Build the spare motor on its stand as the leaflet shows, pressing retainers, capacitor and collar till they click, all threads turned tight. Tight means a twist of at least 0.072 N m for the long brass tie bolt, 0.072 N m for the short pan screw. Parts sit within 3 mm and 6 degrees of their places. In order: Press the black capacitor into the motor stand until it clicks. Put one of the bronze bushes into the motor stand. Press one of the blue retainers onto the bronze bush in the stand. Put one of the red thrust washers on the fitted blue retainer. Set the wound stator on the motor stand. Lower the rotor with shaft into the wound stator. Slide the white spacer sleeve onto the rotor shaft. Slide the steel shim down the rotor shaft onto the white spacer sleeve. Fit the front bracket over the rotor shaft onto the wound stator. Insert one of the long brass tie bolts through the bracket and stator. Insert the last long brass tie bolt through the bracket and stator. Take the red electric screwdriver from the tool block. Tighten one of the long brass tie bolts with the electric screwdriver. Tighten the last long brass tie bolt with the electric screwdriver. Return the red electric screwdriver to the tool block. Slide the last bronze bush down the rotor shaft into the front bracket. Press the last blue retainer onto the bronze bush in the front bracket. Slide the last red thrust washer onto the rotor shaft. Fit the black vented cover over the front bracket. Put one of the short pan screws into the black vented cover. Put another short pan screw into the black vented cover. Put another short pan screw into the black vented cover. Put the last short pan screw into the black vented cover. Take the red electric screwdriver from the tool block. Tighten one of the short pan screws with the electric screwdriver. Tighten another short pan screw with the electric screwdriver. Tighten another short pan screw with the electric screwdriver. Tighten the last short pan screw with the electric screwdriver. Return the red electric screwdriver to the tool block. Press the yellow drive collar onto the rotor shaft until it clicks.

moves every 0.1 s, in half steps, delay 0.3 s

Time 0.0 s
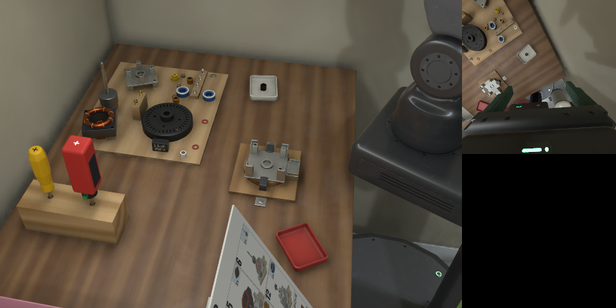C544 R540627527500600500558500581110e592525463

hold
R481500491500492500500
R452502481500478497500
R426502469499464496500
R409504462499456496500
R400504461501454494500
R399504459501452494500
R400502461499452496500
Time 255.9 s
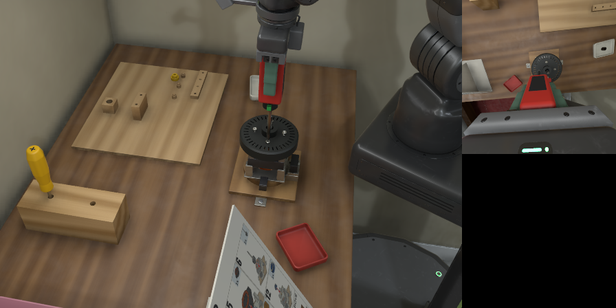C544 R518640440500600500518500598042e591525450

hold
hold
hold
hold
hold
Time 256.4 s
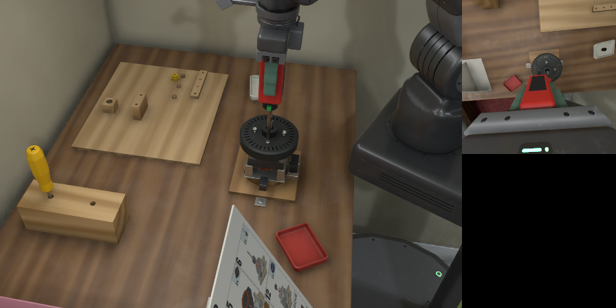C544 R518640441500600500517500599042e591525450

hold
hold
R502506499
R502498499
R501484502
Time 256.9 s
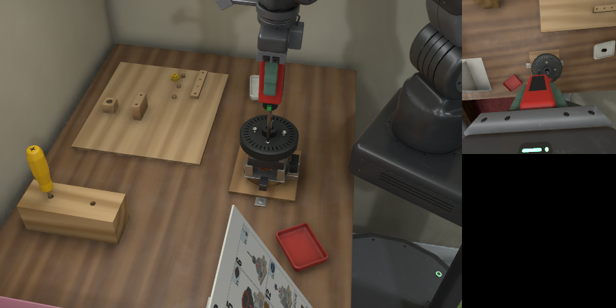C544 R518640441500600500516500599042e591525450

R505470504
R522462516
R541458530
R550470535
R535510524
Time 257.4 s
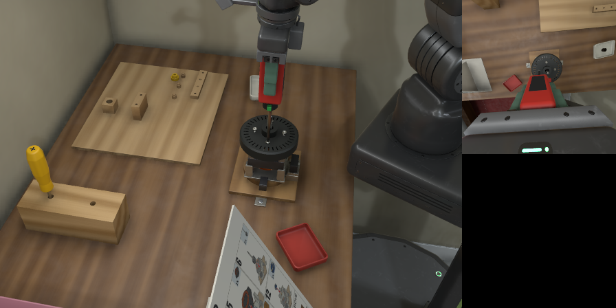C544 R519639441498600499517501599042e595525452

R517518513
R506514505
R501512502
R500512500
R503512500
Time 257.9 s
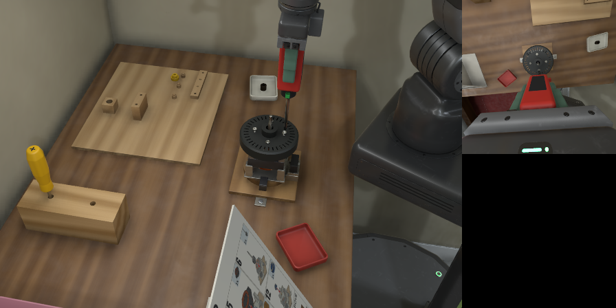C544 R527638447500600500518500598042e601525454

R503514500
R503516500
hold
hold
hold
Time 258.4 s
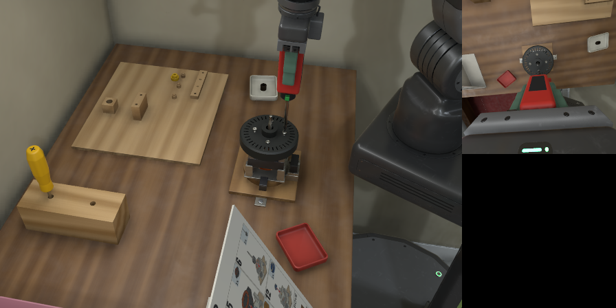C544 R527639447499600500518500598042e600525454

R501516502
hold
hold
hold
R501516502
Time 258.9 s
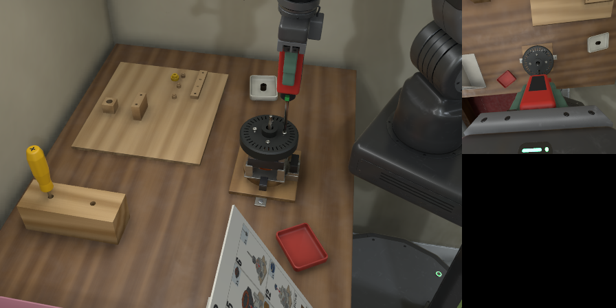C544 R527639447500600500518500598042e600525454

hold
R503516500
hold
hold
R501516502
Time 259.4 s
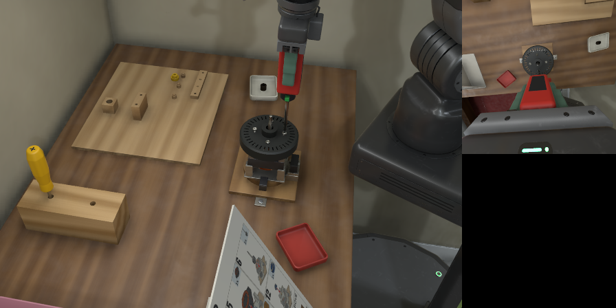C544 R527639447500600500518500598042e600525454

hold
hold
hold
hold
hold
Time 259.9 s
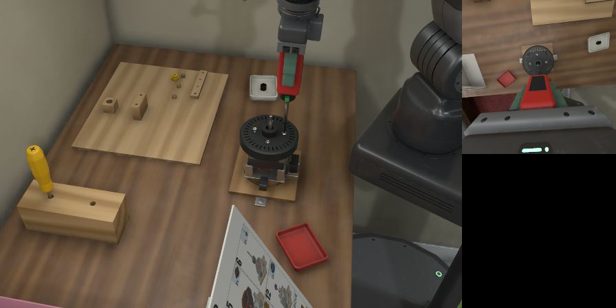C544 R527639447499600500518500598042e600525454

hold
hold
hold
hold
hold
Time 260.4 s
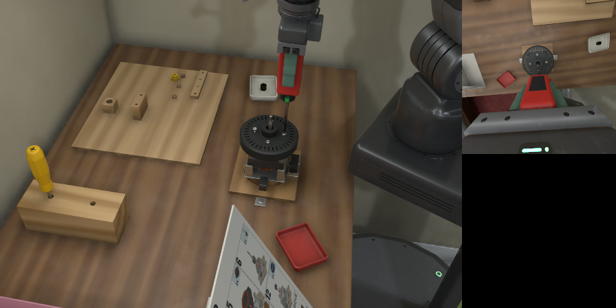C544 R527640447499600500517500599042e600525454

hold
hold
hold
R502506499
R502498499
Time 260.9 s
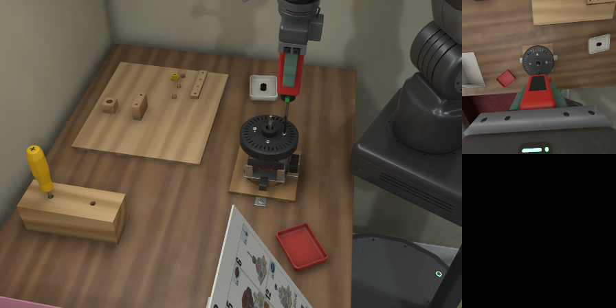C544 R527640447499600500516500599042e600525454

R503484500
R498470504
R486462522
R472458540
R471474545
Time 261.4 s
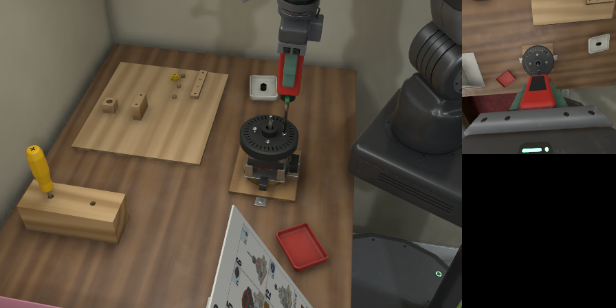C544 R527640447500600500517500599042e601525454

R480510534
R488518518
R497516507
R501512502
R500510500
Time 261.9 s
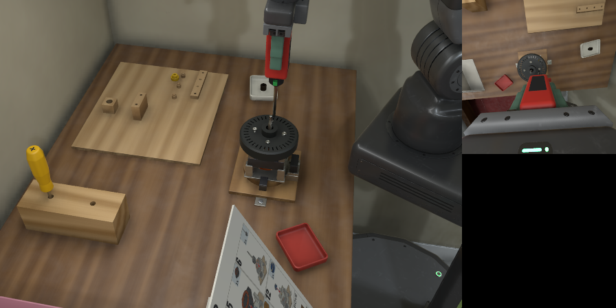C544 R521637456500600500518500598042e596525453

R500516500
R501518502
R502520503
R502520503
hold
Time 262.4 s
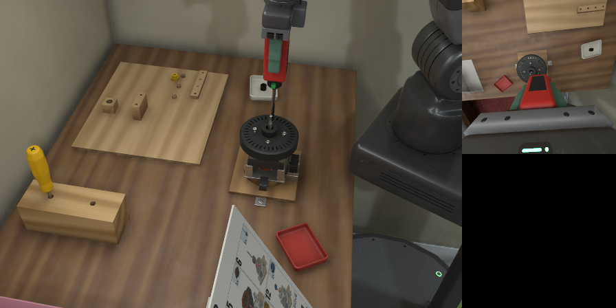C544 R521638455499600499518501598042e595525453

hold
hold
R500520500
R502520503
hold
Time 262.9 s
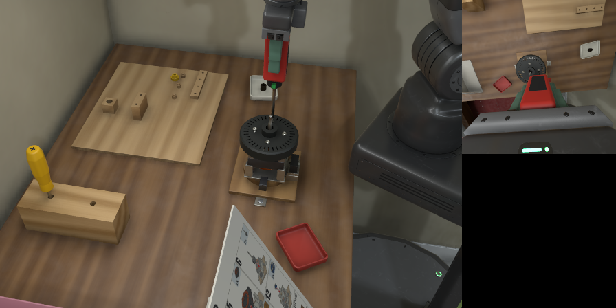C544 R521638455500600499518501598042e595525453

hold
R500520500
hold
hold
hold
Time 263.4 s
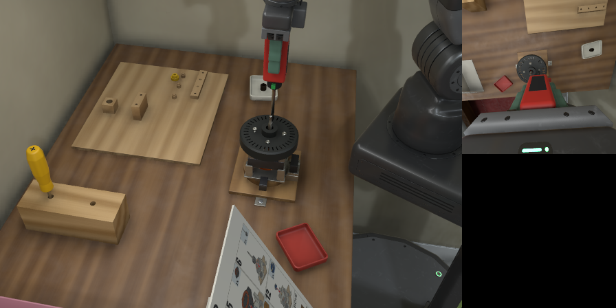C544 R520639455499600499518501598042e595525453

R500520500
hold
hold
hold
hold
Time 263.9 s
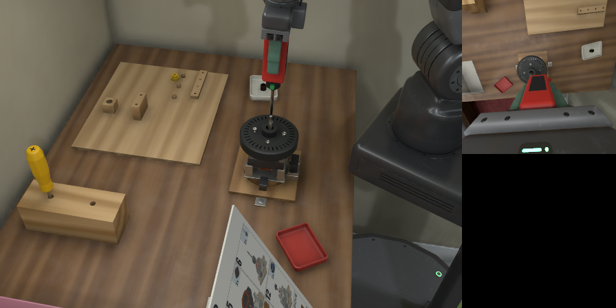C544 R520639456498600501518500598042e595525453

hold
hold
hold
hold
hold
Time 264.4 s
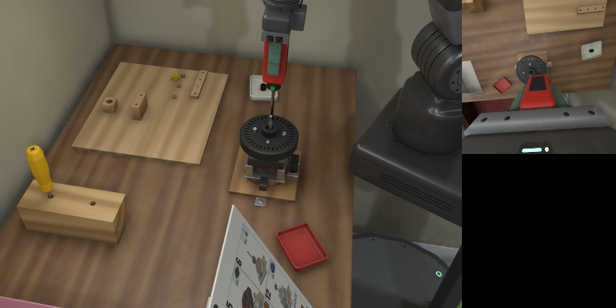C544 R520640456499600500518500598042e594525453

hold
hold
hold
hold
R503506500
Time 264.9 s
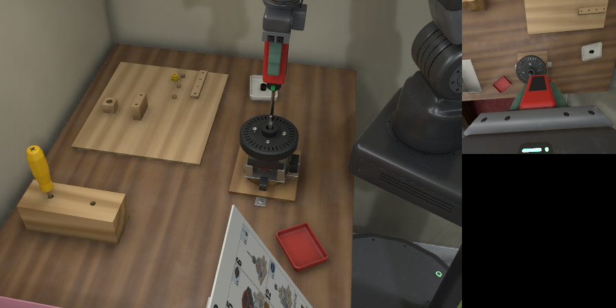C544 R520640456499600500516500599042e594525453

R503498500
R503484500
R502470499
R489462491
R474456481
R459458470
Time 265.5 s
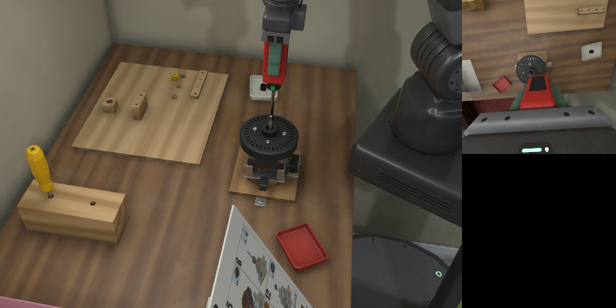C544 R520640456499600500517500599042e595525453

R465492471
R477514482
R493518493
R502516499
R503512500
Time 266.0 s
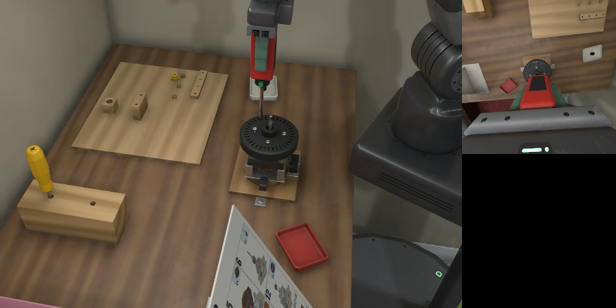C544 R513635450500600500518500598042e589525451

R501510502
R501512502
R501516502
R501518502
R502520503
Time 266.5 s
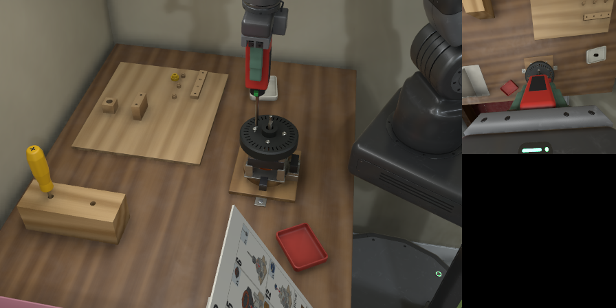C544 R512638449500600500518500598042e587526451

hold
hold
R506520501
hold
hold
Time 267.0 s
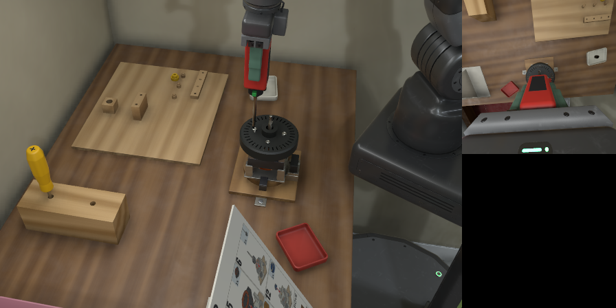C544 R512638449498600501518499598042e587526451

R502520503
hold
R504520499
hold
hold
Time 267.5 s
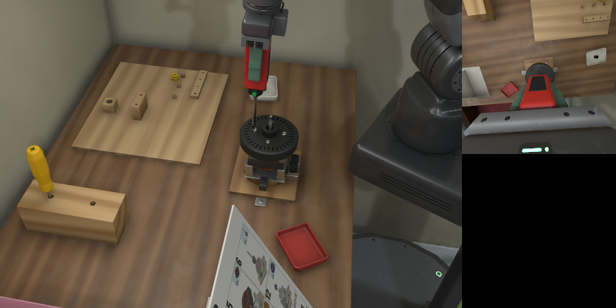C544 R512639450499600501518499598042e587526451

R507520503
R504520499
hold
R502520503
hold
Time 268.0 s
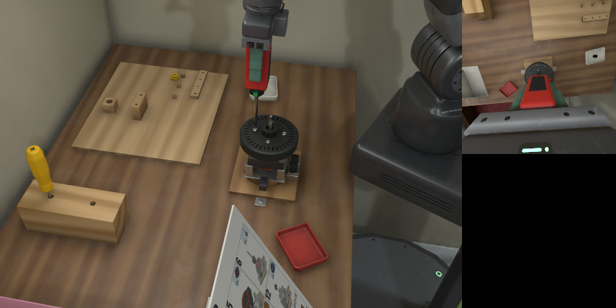C544 R512639449500600500518500598042e587526451

R504520499
hold
hold
hold
hold
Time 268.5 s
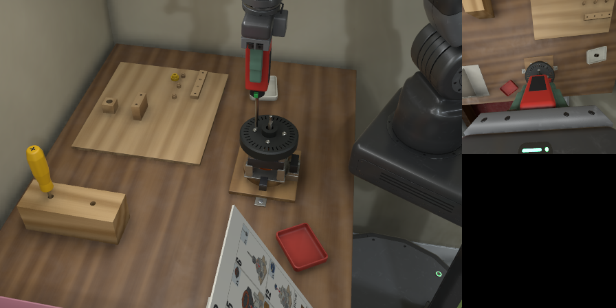C544 R512639449500600499518501598042e586526451

hold
hold
hold
hold
hold
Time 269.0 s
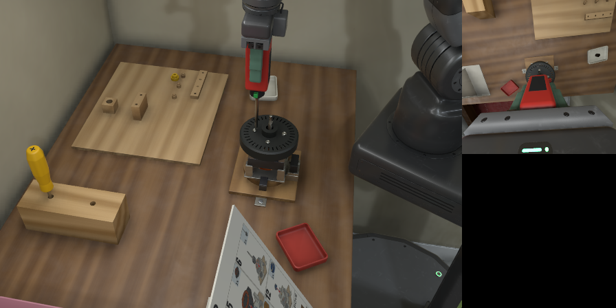C544 R512639449500600499518501598042e586526451

hold
hold
hold
hold
R502506503
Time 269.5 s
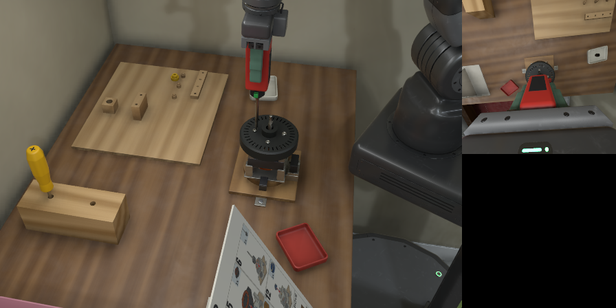C544 R512639449500600499518501598042e586526451

R502492503
R502478503
R501470502
R501480502
hold
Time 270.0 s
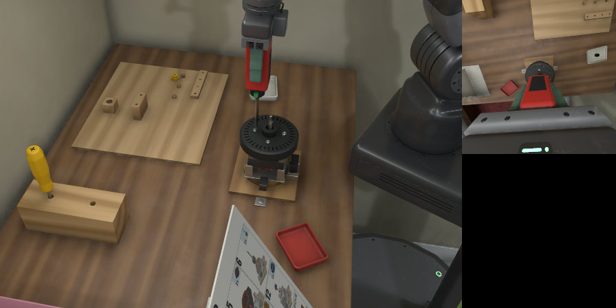C544 R512638449500600500518500598042e588526451

R500498500
hold
R503500500
R500508500
R499516498
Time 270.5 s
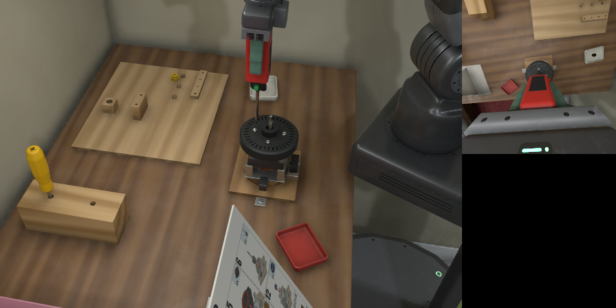C544 R512635449500600500518500598042e589525451

R500516500
R501510502
R501508502
R500510500
R501510502
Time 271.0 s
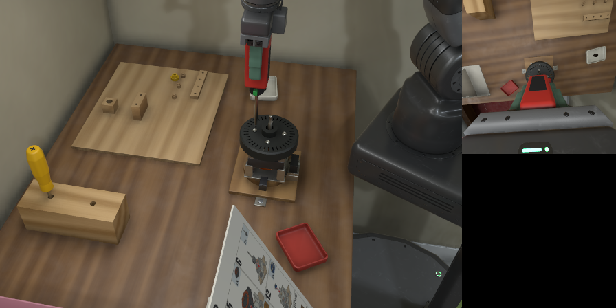C544 R512638449500600500518500598042e587526451

R503508500
R503510500
hold
hold
hold
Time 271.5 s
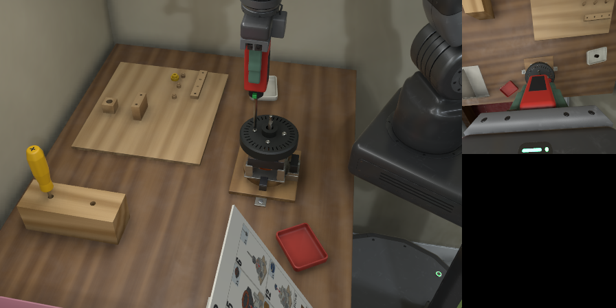C544 R512640449499600500518500598042e586526450

hold
R503510500
hold
hold
hold
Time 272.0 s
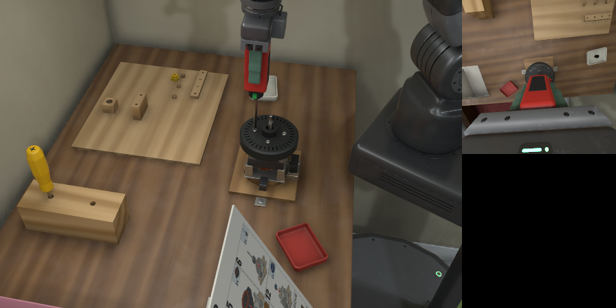C544 R512640449499600500517500598042e586526450

hold
R502512499
hold
hold
hold
